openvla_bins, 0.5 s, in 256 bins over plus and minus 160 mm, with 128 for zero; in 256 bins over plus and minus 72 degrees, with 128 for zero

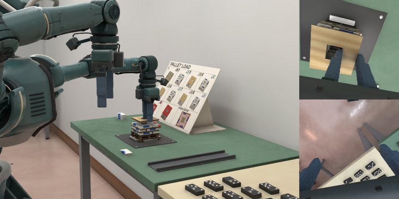R -108 -4 1040, 0 98 18, 5 -18 98, 110. L -7 70 1625, 1 98 18, 45 15 -88, 26. Base. Camera 456, 0 -98 -18

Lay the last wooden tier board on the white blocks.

128 128 128 128 128 128 255 127 137 129 128 128 128 39 128 128 128
